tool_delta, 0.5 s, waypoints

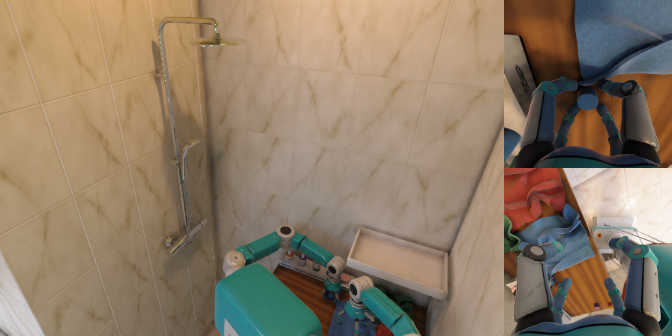R 401 1170 802, 0 100 0, -99 0 12, 81, tips 0 -47 123, 47 0 123, 0 47 123, -47 0 123. L 395 1341 1070, 1 100 0, 27 0 -96, 43, tips 0 29 123, 28 0 123, 0 -28 123, -29 0 123. Base. Camera 1357, 0 49 87, 100 0 0

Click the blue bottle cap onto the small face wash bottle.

R500500500500500500501t500500500i500500501m500500501r500500500 L500500500500500500484t500491500i492500500m500507500r511500499 B500500500
